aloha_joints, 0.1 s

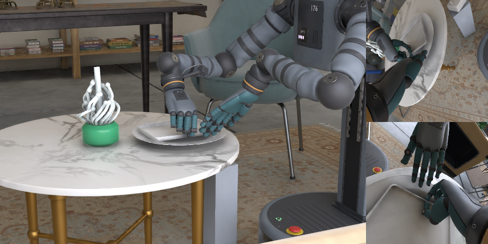R joints 38 29 -37 85 76 -83 -60, 434 -91 492, 0 0 -100, -1 100 0, 0, tips 17 35 106, 19 53 109, 6 46 62, -10 43 55, -22 42 50. L joints 52 34 -79 128 35 -81 17, 339 28 512, 16 30 -94, -43 88 20, 26, tips 55 -104 74, 26 -140 101, 4 -150 106, -17 -145 97, -40 -122 85. Torso joints 387. Camera 1024 1415 961, -35 -90 -25, -93 36 -1
[0.899, 0.597, -1.374, 2.232, 0.613, -1.412, 0.298, 0.27, 0.055, -0.104, 0.074, 0.026, -0.140, 0.101, 0.004, -0.150, 0.106, -0.017, -0.145, 0.097, -0.040, -0.122, 0.085, 0.661, 0.507, -0.637, 1.481, 1.321, -1.452, -1.054, 0.00, 0.017, 0.035, 0.106, 0.019, 0.053, 0.109, 0.006, 0.046, 0.062, -0.010, 0.043, 0.055, -0.022, 0.042, 0.050, 0.387]

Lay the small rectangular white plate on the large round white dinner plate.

[0.900, 0.597, -1.373, 2.233, 0.613, -1.413, 0.298, 0.27, 0.055, -0.104, 0.074, 0.026, -0.143, 0.098, 0.004, -0.153, 0.102, -0.017, -0.145, 0.097, -0.040, -0.122, 0.085, 0.659, 0.507, -0.638, 1.482, 1.322, -1.451, -1.054, 0.07, 0.017, 0.029, 0.107, 0.018, 0.061, 0.109, 0.006, 0.045, 0.064, -0.010, 0.042, 0.057, -0.021, 0.041, 0.051, 0.387]
